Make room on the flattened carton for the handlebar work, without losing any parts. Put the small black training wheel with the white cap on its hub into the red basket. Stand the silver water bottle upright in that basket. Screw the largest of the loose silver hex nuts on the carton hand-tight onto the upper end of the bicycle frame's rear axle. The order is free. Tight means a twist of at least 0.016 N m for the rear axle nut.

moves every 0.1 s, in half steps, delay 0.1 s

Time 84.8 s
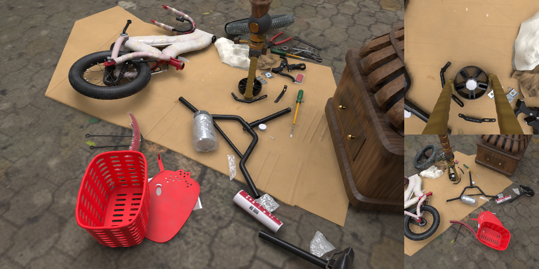C548 R556756557500600500521500598112

R500482500
R500460500500500498500
R500438500496500496500
R500422500495500492500
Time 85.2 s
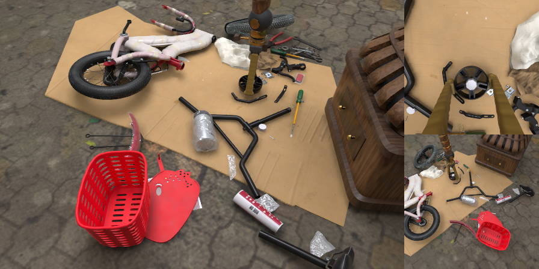C548 R556748557501600499521500598112

R502406500489500487500
R498396498485500481500
R493392491484500479500
R485396481484498479500
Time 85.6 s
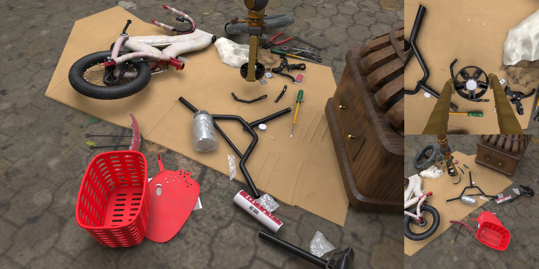C548 R556727557511599492521505598112

R469414457487498481500
R453436436491498485500
R440462423495496492500
R434478417498496496500
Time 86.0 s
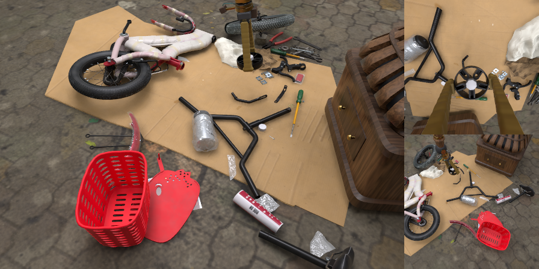C548 R547712544521597487520509598112

R433488412500496498500
R430490414502496500500
R432490414500496500500
R432490414500496500500
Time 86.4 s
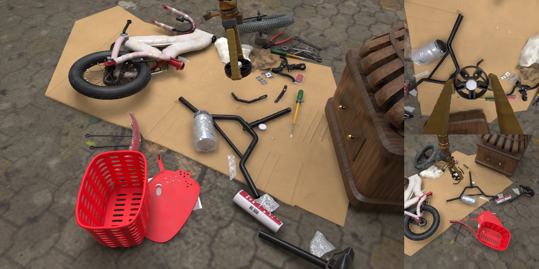C548 R533709525523597490517506598112

R432490414500496502500
R432490414500496502500
R432490414500496500500
R432490414500496500500
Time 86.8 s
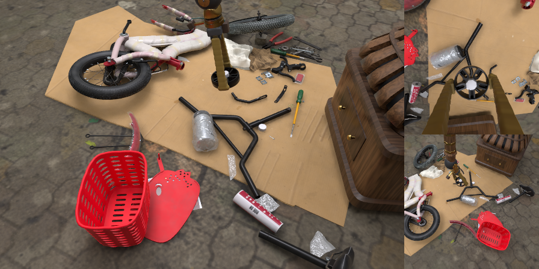C548 R519707507524597492514505599112

R430490414502494500500
R432490414
R432490414500496500500
R432490414500496500500
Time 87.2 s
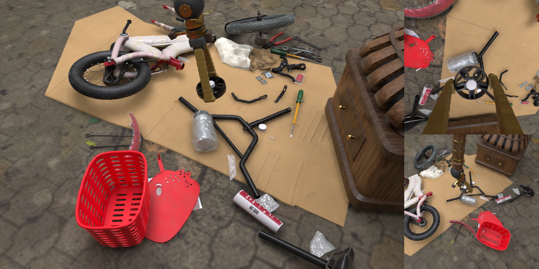C548 R505704488524597495510503599112

R433490412502496502500
R433490412502496502500
R432490414500496500500
R430490414500496500500
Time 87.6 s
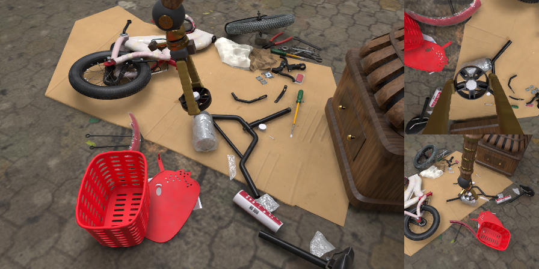C548 R491701469525597498507500600112

R432490414500496500500
R432490414502494502500
R432490414
R432490414502496500500
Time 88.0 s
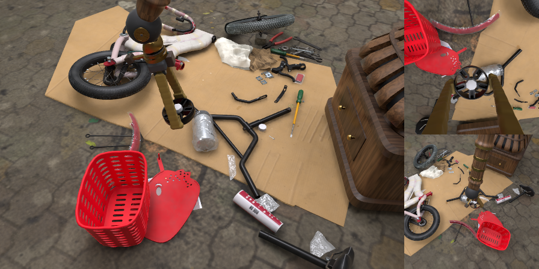C548 R477699450525597501503499600112

R432490414502496500500
R431492412500496502500
R431494412500496504500
R432500414500496504500
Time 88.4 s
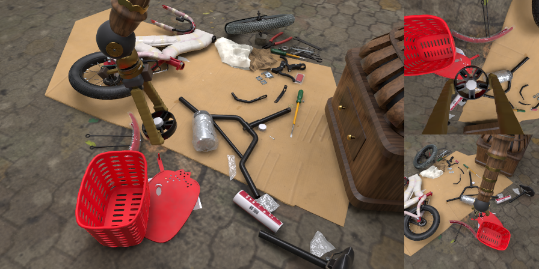C548 R463697431525597503500497600112

R433502412499498508500
R432506414497498510500
R431510412497498512500
R430514414497500514500
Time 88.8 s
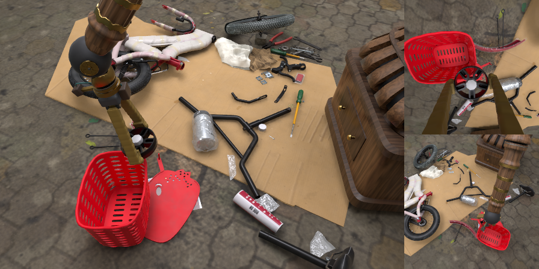C548 R449697412520598503498497600112

R438516421495500514500
R445516432495500514500
R452514442495500512500
R463514455497500510500
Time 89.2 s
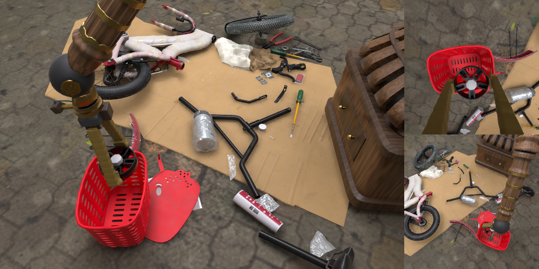C548 R438700396513599502498499600112

R472510470497500508500
R482506478498500506500
R491504491498500504500
hold
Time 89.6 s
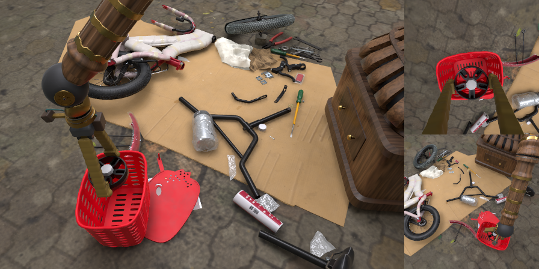C548 R433701391509600500498500600112

hold
hold
hold
hold
R502520494
